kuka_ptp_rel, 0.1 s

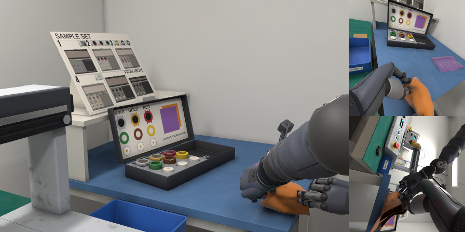R joints 8 2 -80 89 -86 -56 25, 387 152 60, 96 -19 -18, 24 91 33, 0, tips 13 39 125, 25 48 125, 7 52 126, -10 43 56, -22 42 51. L joints 44 67 -81 113 31 -16 103, 472 174 62, 1 -76 -65, -98 -14 14, 0, tips 15 -36 125, 25 -49 125, 8 -49 126, -10 -43 56, -22 -42 51. Torso joints 767. Base. Camera 27 961 432, 69 -70 -20, -71 -70 0

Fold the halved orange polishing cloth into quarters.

R: PTP_REL {A1 0.04, A2 -0.98, A3 -0.26, A4 -1.61, A5 -0.39, A6 -0.22, A7 -0.80}
L: PTP_REL {A1 -1.11, A2 0.42, A3 0.16, A4 -1.13, A5 -0.31, A6 2.68, A7 0.03}
